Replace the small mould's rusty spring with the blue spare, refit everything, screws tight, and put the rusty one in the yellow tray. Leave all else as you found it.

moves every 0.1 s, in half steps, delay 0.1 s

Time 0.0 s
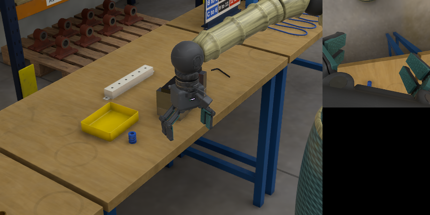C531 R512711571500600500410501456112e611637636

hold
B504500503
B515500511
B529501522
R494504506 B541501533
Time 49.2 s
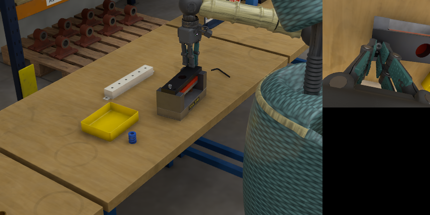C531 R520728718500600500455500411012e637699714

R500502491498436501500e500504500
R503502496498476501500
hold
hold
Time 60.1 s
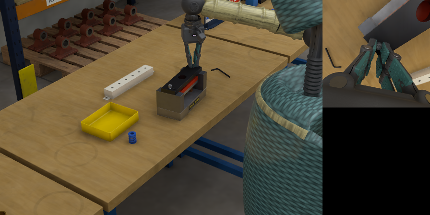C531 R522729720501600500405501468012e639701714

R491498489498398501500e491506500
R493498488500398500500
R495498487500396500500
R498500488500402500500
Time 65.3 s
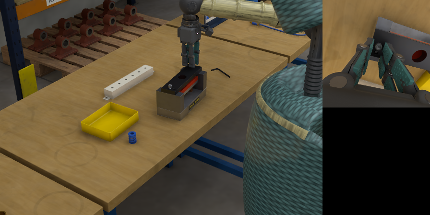C531 R521727719500600500435500424022e640692714

R510502506499602498500e511498499
R511500503500600500500e511496499
R512500500500600500500e515498498
R512498498500600500500e515500498
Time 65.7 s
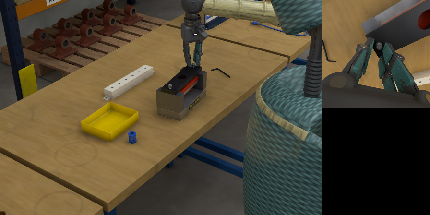C531 R524728720500600500400500491022e642691713

R511498496500600500500
R509500495500588500486
R504498495500548500500
R501498497500514500500
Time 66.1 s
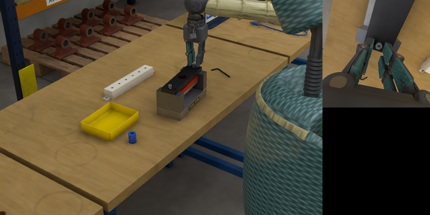C531 R526728720500600500417500555012e645690713

hold
R497498499500486500500
R494496501500448500500e494504501
R489494501500416500500
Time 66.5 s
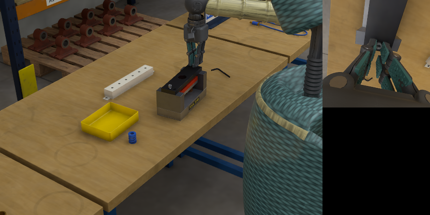C531 R526728720500600500413500549012e644691713

R488494500500402500500e483506503
R487494498500400500500e488508502
R488494495498400501500e489502501
R489494492498400501500e489502501
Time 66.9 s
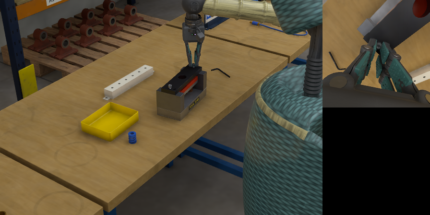C531 R523728720500600500402501478012e641692713

R491494491500398500500e489504501
R491494489500398500500e489504501
R493494488500396500500e494506501
R497494486498394501500e494508501
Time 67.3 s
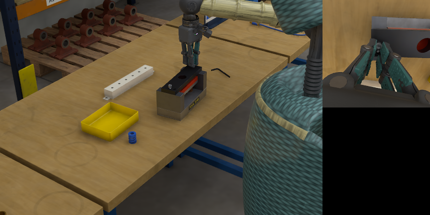C531 R521728719500600501446501416012e639693714

R500494488500416500500e494514501
R501496493499458498500
hold
hold
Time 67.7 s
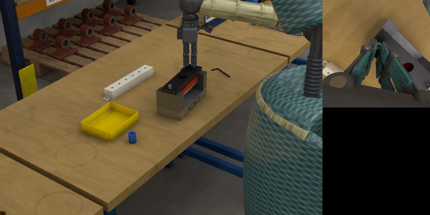C531 R520727717500600500492500400011e638695714

hold
R500500500501500502513
hold
hold
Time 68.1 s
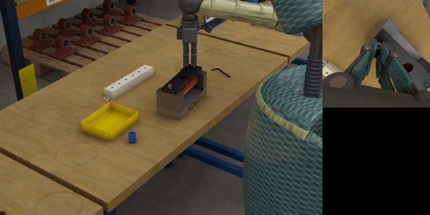C531 R520727717500600500492500400021e638695714

R499500498
hold
R500498500500506500500
R502494503499540498500
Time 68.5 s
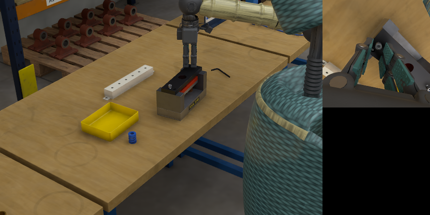C531 R520727717500600500490500400024e638695714

R502490508499576498500e500498500
R502482508500592500500e500498500
R505480504500594500518
R501482493500596500500
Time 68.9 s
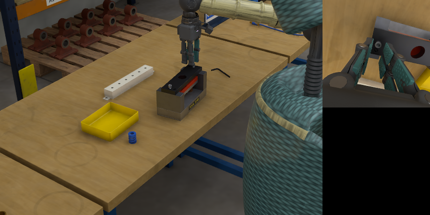C531 R521724719500600500433500426024e639693714

R494490478500596500535
R491496471502594499500e491496500
R492498470500594500511e491498500
R496500472500594500500e496498500
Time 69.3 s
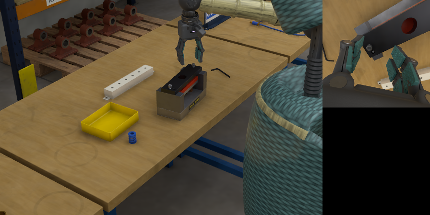C531 R520723713500600500401500489070e638691714

R499498478500592500506
R498500480500574500500
R498500485498554501500
R500500491498528501500
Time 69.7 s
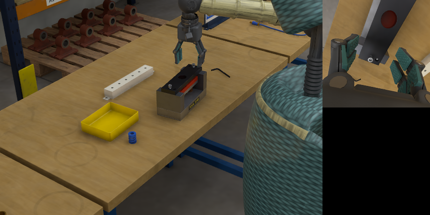C531 R520723709500600501409500541076e638690714

R501498497500508500500
hold
hold
R499508498e503496501
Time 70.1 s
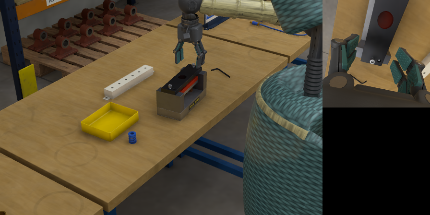C531 R520723709500600500412500548076e638689714

R498520501
R498532501
R500542500500502500500
R500534500
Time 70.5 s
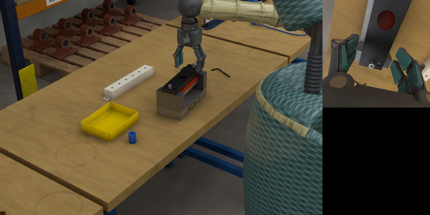C531 R519730709500600500413500549076e639691714

R500522500
R499510498
hold
hold
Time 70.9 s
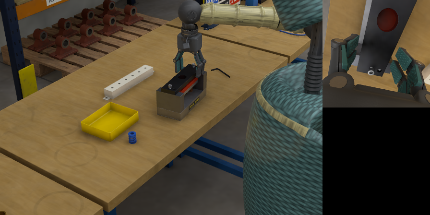C531 R520733709500600500413500549076e639692714

R500500500500500500460
R499500498500500500460
R499500498500500500460
R499498498500500500460
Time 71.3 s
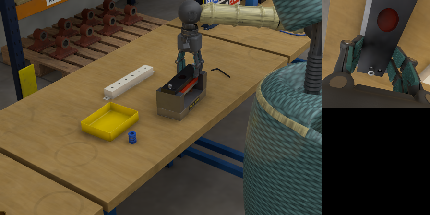C531 R520733709500600500413500549058e639692714

R499498498500500500490
R499498498500500500490
R499498498500500500490
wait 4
R499492498
R499488498502500499500
R499484498
R499482498503500498500
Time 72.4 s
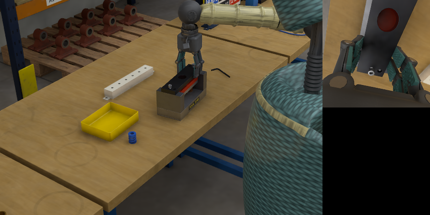C531 R520733709500600500413500549058e639692714

R499478498505500497500
R498480497503500498500
R499486498500500500500
R499486498500500500500
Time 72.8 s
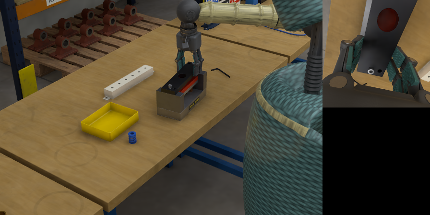C531 R519730709502600505413500549058e637690714

R501484497500500500500
R500484496500500500500
hold
R499490498498500501500
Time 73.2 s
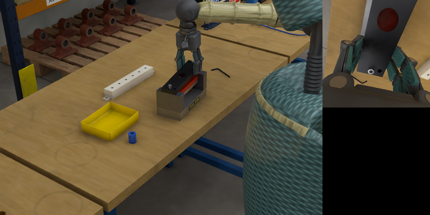C531 R519729709504600507413500549058e636688714

hold
hold
R504492495497504502500
R509492492497508502500
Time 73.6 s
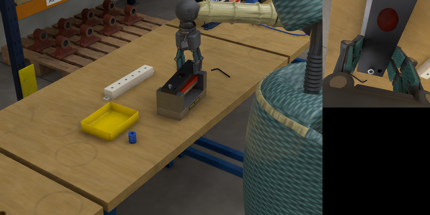C531 R519729709504600508413500549058e636688714

R511492491497510502500
R511492491497510502500e513504499
R511492491497510502500e513506499
R511494491497510502500e513506499
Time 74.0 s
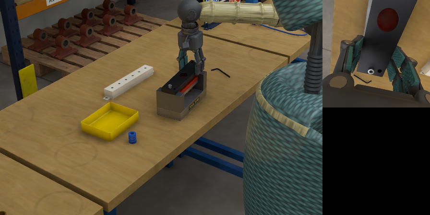C531 R522729708504600508416499554058e638689714

R511498491495510503500
R509502495493508504500
R503508498493504504500
R501510502492500502500
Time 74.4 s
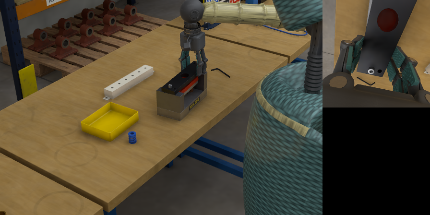C531 R523730707503600504419500558058e641691713

R501510502495500503500
R501508502497500502518
hold
R500504500
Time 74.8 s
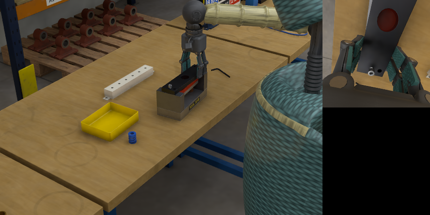C531 R524732707500600499419500558071e643692713

R499504498
hold
hold
R498498497
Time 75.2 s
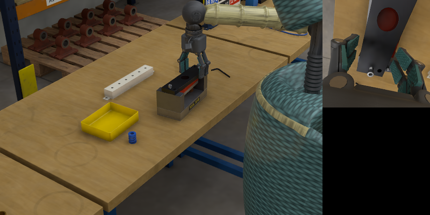C531 R524733707500600500419501558076e642692713

R490490487
R480480472500500500497
R465466451
R452460435500500500478e442480503
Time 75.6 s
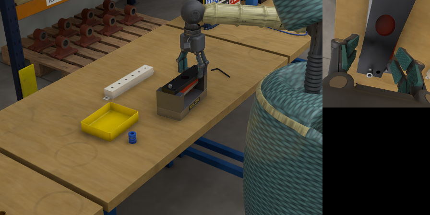C531 R521730703500600499419501558073e637690714

R443470422e430486502
R440486414500500500469e425492501
R443494419e428492499
R449500430500500500485e436492497
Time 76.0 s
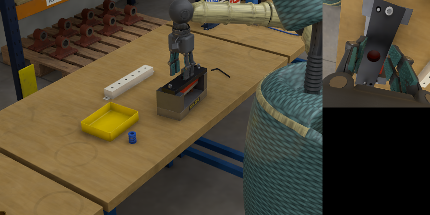C531 R508725686500600500419500558030e622687714

R468512456e462500498
R488524484e487514501
R499518498e501512502
hold
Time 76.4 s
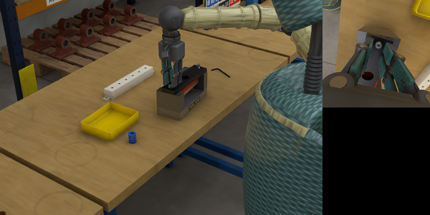C531 R503728678501600500419500558024e616688714

hold
hold
R503500496500534500497
R506500494500570500500
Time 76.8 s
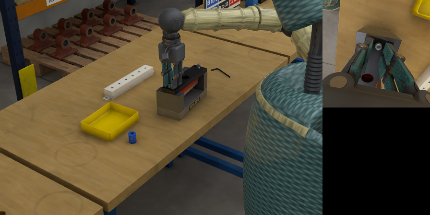C531 R503728678500600500421500561024e617688714

R507498492500582500500e509490500
R504498491500572500487e504496500
R500500500500508500500e500502500
R497498506500438500500e498508501
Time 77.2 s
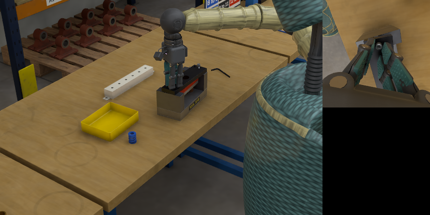C531 R504728677500600500461500592012e617686714

R493498508500408500500
R492500507500402500500e491510500
R490498506501402502500e491512500
R489496504501402502500e488510500
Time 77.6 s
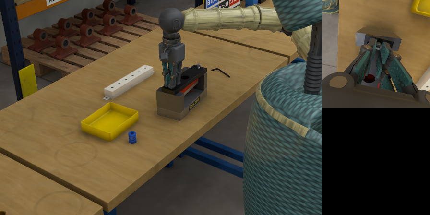C531 R502728678500600500411500546012e616689714

R489494501500402500500e488508500
R487494498500400500500e486504499
R488494495501398502500e486508499
R490494494501398502500e488510500
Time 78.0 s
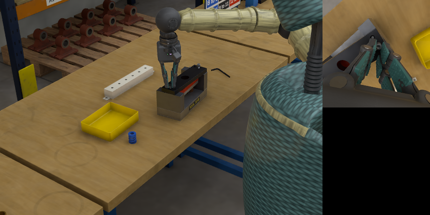C531 R500728679501600500404501473012e613691713

R491494491498398501500e486508499
R491494489498398501500e487502498
R493494488500398500500e490502499
R495494487500398500500e490506499
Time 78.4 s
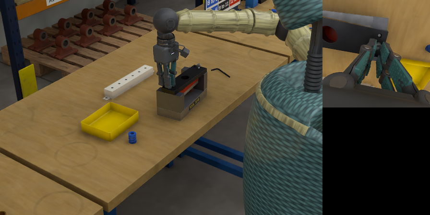C531 R497728677500600500451500413012e610692713

R499494487500398500500e493506499
R500494488500410500500e493508499
R501496490499440498500e493516499
R502496495499468498500e484554500
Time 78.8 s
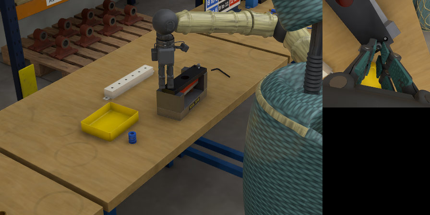C531 R497728675500600500519500402012e609695713

R501496497500486500500
hold
R502496499500500500500
hold
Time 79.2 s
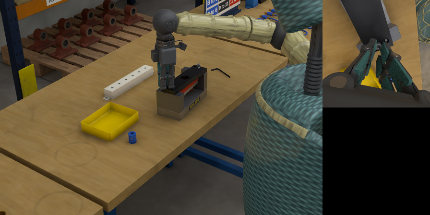C531 R497728674499600500529500404012e607701713

hold
hold
hold
R499498503499544498511
R499498510499590498500e500494500
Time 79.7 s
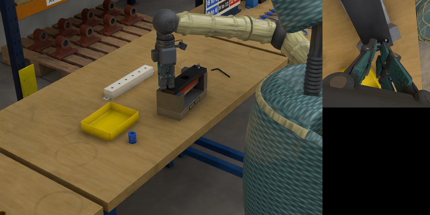C531 R497727674500600500524500403011e608700713

R501502513502604499500e503500501
R502506512502604499500
R506504510500602500500
R509500509500602500500e513498502
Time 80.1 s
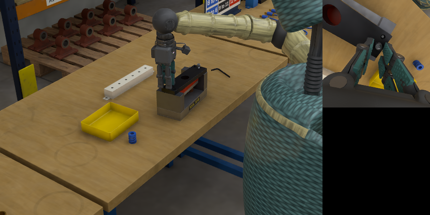C531 R498728677500600500449500414022e609699713

R510498506500602500500
R510500506500600500500
R511500503500598500500e514492501
R512498500500598500500e513500502
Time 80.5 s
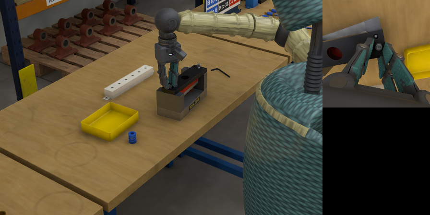C531 R500728679500600500403500474022e612697714

R511498499500588500486e512500500
R504498500500550500500
hold
hold
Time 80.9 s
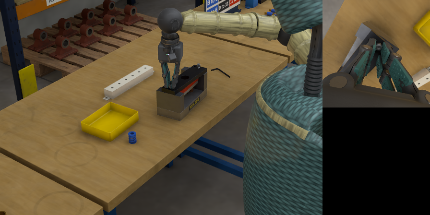C531 R501728679500600500403500524012e613697714

R500496500500486500500
R494494501500448500500
R491492500500414500500e488504500
R489492497500402500500e487506498
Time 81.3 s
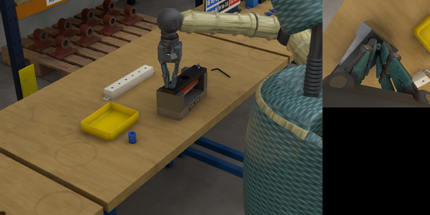C531 R500728679500600500400500498012e612698714

R488492495500398500500e486506499
R489494492500398500500e486510499
R491498491500400500500e490504499
R491502489500400500500e490504499
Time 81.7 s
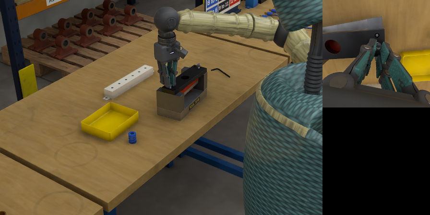C531 R498727678500600500429500429012e609699713

R493498488500396500500e488506500
R498496488500396500500e490508499
R499500487500396500500e493506499
R500502488500416500500
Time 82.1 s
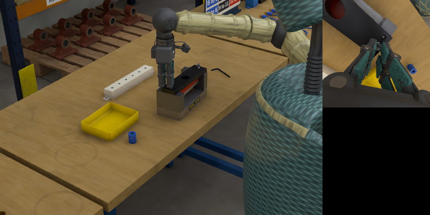C531 R497727675500600500500500400012e607700713

R501500493500458500500
hold
hold
R500500500500500500500
